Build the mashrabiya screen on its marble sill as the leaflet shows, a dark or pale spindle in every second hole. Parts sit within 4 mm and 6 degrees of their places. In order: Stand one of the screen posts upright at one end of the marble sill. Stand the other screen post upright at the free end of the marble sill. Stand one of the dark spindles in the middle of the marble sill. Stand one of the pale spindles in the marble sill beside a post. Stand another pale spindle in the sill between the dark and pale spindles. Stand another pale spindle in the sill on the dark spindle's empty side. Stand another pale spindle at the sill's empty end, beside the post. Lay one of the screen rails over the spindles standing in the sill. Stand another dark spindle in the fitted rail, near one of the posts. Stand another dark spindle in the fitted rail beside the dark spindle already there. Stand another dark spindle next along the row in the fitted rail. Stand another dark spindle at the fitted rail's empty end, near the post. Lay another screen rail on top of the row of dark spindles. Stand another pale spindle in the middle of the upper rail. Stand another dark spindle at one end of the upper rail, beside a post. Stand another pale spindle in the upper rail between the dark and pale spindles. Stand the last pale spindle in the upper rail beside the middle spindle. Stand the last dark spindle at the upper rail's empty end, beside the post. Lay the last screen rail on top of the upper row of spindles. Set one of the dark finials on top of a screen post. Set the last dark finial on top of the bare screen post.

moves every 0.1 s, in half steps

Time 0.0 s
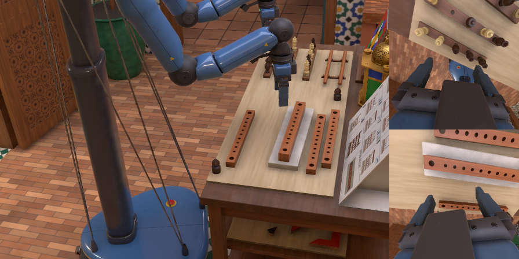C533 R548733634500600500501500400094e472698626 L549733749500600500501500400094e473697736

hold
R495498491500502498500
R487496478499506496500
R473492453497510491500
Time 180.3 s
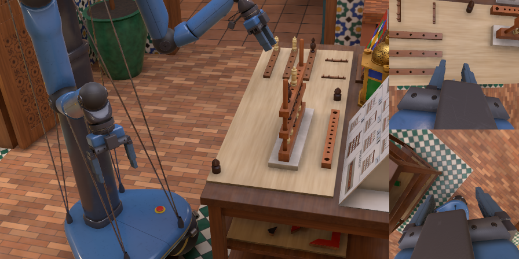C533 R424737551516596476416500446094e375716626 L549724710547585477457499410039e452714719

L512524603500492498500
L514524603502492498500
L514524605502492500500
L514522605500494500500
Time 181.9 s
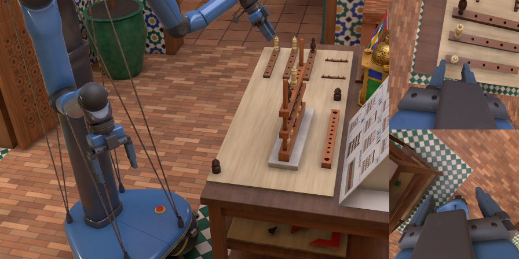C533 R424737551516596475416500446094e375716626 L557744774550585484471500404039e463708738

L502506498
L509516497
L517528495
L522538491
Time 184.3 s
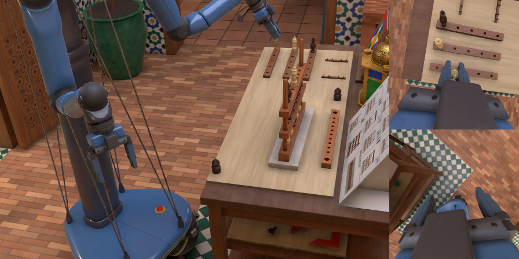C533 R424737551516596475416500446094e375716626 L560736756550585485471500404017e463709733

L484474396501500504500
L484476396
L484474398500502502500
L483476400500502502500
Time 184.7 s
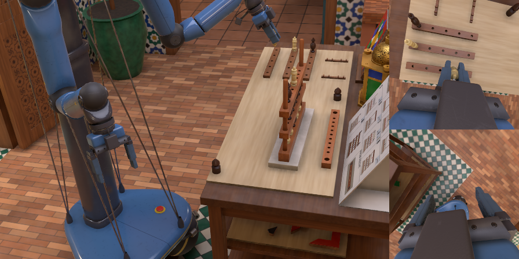C533 R424737551516596475416500446094e375716626 L557730734548587486470501404017e458712725

L484476398499502504500
L484474396
L484474398500500502500
L484476398499500504500
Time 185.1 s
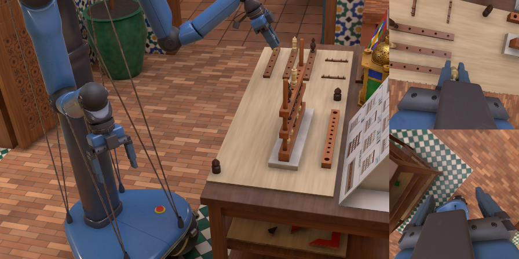C533 R424737551516596475416500446094e375716626 L553725711546588486470501404017e456713719

L484476398
L484474398500502502500
L483474400
L486474399500502502500
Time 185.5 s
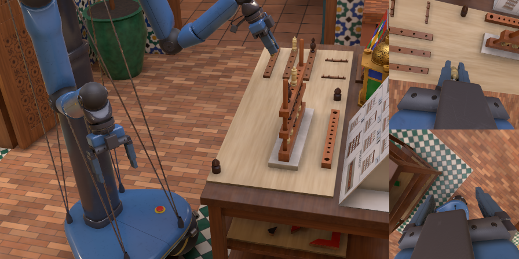C533 R424737551516596475416500446094e375716626 L550719689545588486470500405017e458712713

L484474398501502504500
L484474398
L484474398500500502500
L484476398499500504500
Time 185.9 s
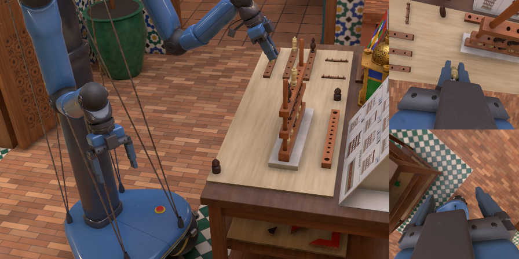C533 R424737551516596475416500446094e375716626 L546714666543590487469500405017e463709704

L484474398
L484474398500502502500
L484474398500502502500
L484474398501502504500
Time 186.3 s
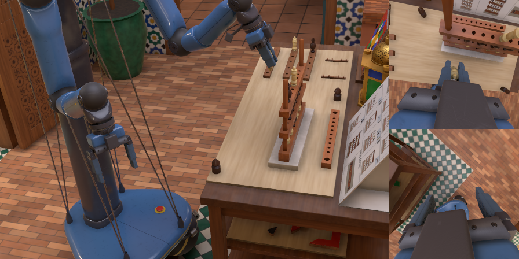C533 R424737551516596475416500446094e375716626 L543708643541590487469500405017e468704692

L484474398
L484474398500500502500
L486476399500500502500
L500480401500502502500
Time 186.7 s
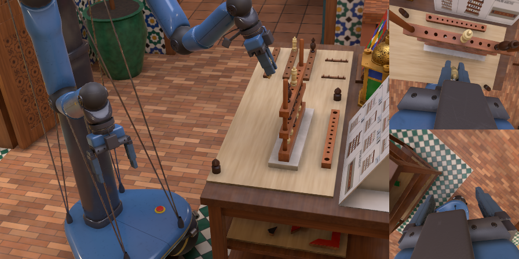C533 R424737551516596475416500446094e375716626 L540703620539591488469501405017e472696677

L517486404500502502500
L544498416
L563508433
L557512460498500502500
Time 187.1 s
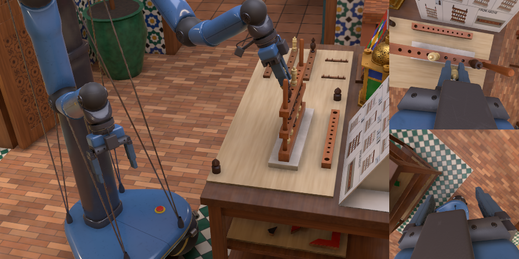C533 R424737551516596475416500446094e375716626 L549703603537592488468501405017e479684666

L541510482
L523506496
hold
hold
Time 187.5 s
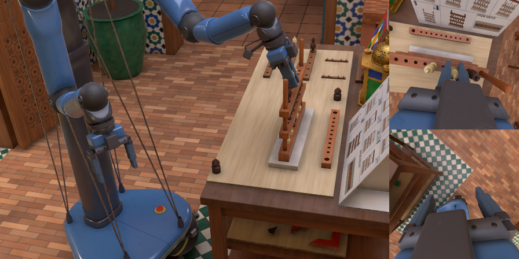C533 R424737551516596475416500446094e375716626 L553704602537592487468500405017e482680664

hold
L500506502
L502514502502500502500
L502516502
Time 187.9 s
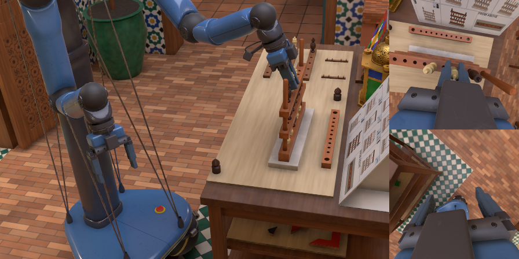C533 R424737551516596475416500446094e375716626 L553706602536592488468500405017e482680665

L500514500
hold
L498502500
hold
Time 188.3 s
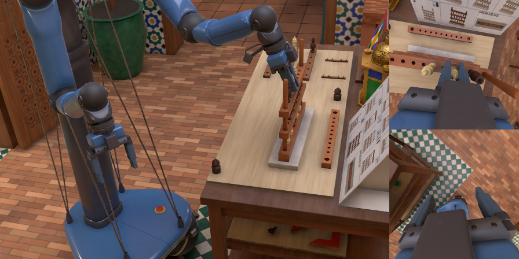C533 R424737551516596475416500446094e375716626 L553708602536592488468500405017e482681665

hold
L500500500500500500512
hold
hold
hold
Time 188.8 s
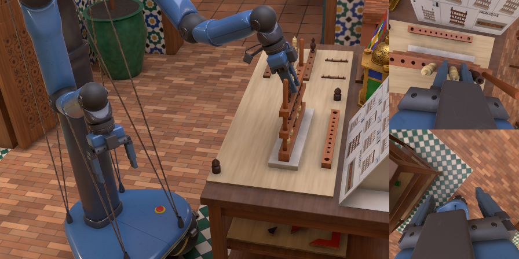C533 R424737551516596475416500446094e375716626 L553708602536592488468500405029e481681665

L498498502
L487490506
L470480511
L446468524
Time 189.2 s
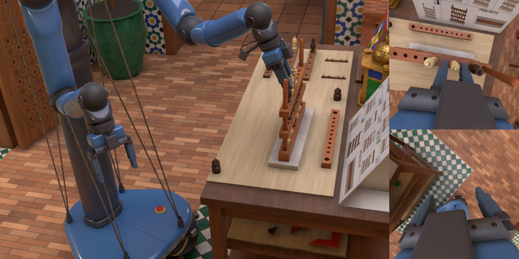C533 R424737551516596475416500446094e375716626 L549705604536592488468500405029e480683665

L433462538500500500509
L448474563
L475492583500500498500
L501512597
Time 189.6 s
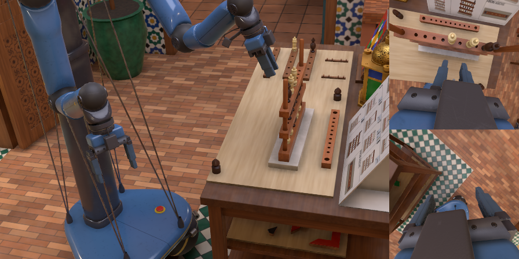C533 R423737551516596476416500446094e375716626 L539701618538592487468500405033e474692672

L520524604500498498500
L527528608
L526526605498500498500
L524526603499500496500
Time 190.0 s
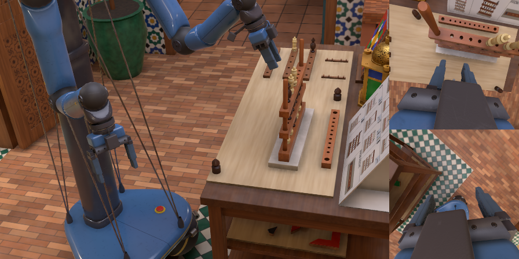C533 R424737551516596476416500446094e375716626 L545707642539591486468499405038e472701687

L524526603
L524526603500498498500
L524526603501498496500
L526526603
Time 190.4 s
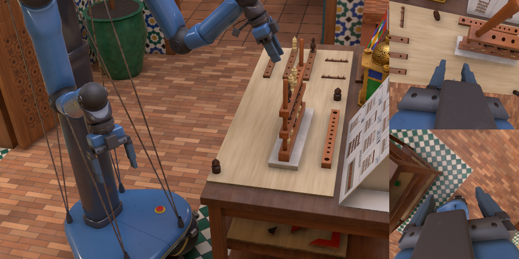C533 R424737551516596476416500446094e375716626 L550713665542590487469500405038e469707700

L526526603498500498500
L524526603499500496500
L524528605501498496500
L524526603500498498500
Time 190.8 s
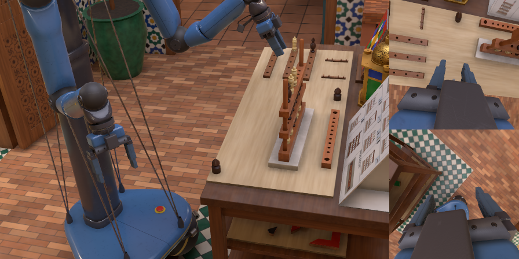C533 R424737551516596475416500446094e375716626 L556719688543589486469500405038e465710710

L524526603498498498500
L524526603501500496500
L524526603501500496500
L524526603501498496500
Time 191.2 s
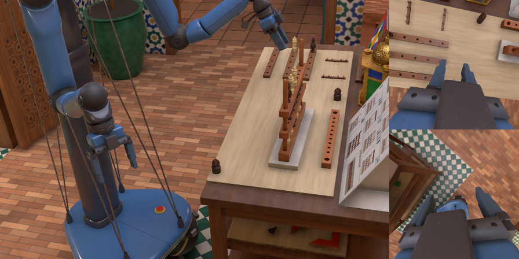C533 R424737551516596476416500446094e375716626 L561724711545588485469500405038e464710718

L524526605
L524524603499500496500
L526524603
L524526603500498498500
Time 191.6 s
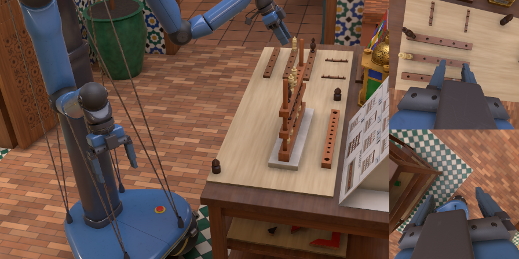C533 R424737551516596475416500446094e375716626 L567730734547587485470500405038e466709725

L524526603501498496500
L524526605
L524526603499498496500
L523532599
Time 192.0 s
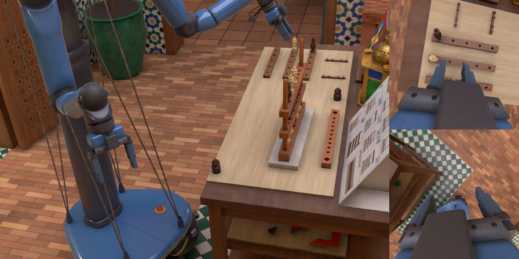C533 R424737551516596475416500446094e375716626 L572737756550585484471499404038e471706733

L520536590
L515536561500500498500
L507532530
L502518511
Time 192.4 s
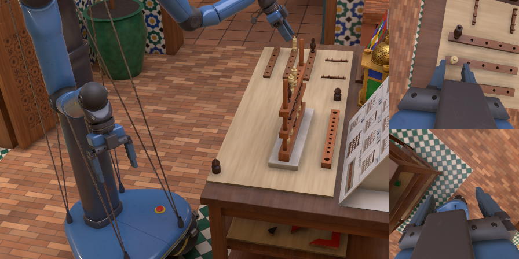C533 R424737551516596475416500446094e375716626 L575744768551585484470499404038e475703740

hold
L498498498
hold
L500502498
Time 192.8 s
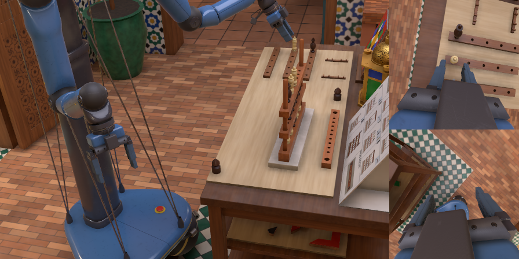C533 R424737551516596475416500446094e375716626 L575744768551585484471500404038e475703740

L507510497
L513522496
L519534493
L522540491
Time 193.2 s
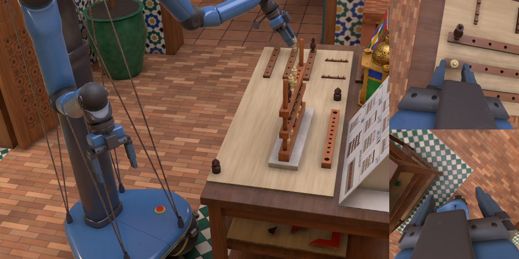C533 R424737551516596475416500446094e375716626 L578750767551585484470500404038e476702740

L519534493502498500500
L515524496
L507512497
hold
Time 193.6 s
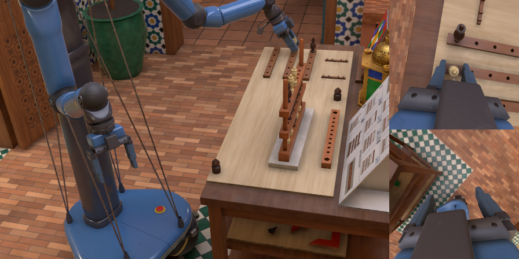C533 R424737551516596475416500446094e375716626 L581755766551585485471500404038e479700740

L500498500
L500498500500500500462
hold
hold
hold
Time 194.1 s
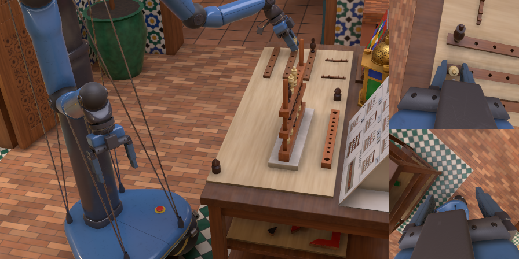C533 R424737551516596475416500446094e375716626 L581755766551585485471500404026e479700740

hold
hold
hold
hold
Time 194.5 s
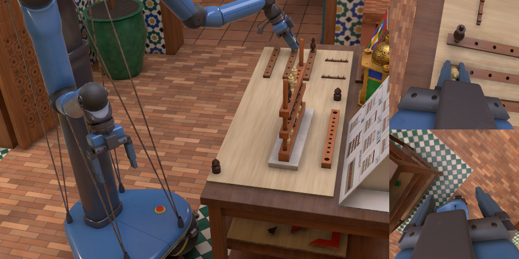C533 R424737551516596475416500446094e375716626 L581754766551585485471501404019e479700740

L500486500
L500468498
L498438488
L493420470
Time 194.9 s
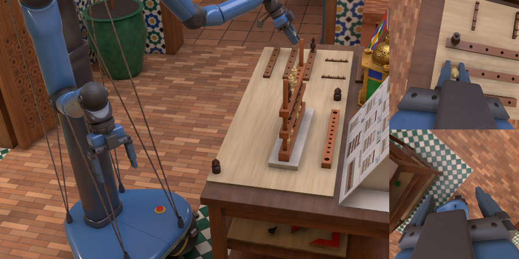C533 R424737551516596475416500446094e375716626 L580745764551585485471501404019e479701739

L482430445
L476448419500502502500
L477462405499502504500
L475468401
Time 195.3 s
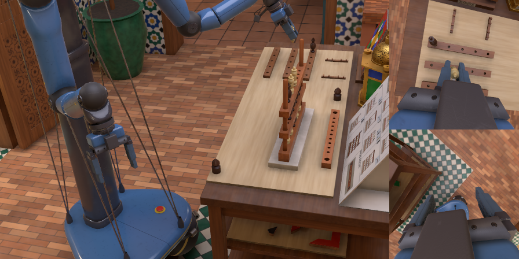C533 R424737551516596475416500446094e375716626 L575734746549586485471500404019e474705732

L473472401501502504500
L473472403
L475472403499500504500
L475472403499500504500
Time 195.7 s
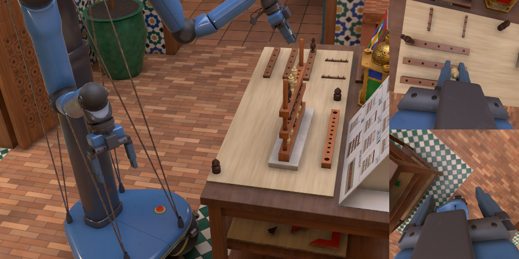C533 R424737551516596475416500446094e375716626 L570727725547587486471500404019e470708724

L473470401501502504500
L473470401
L475470403500502502500
L475472403499502504500
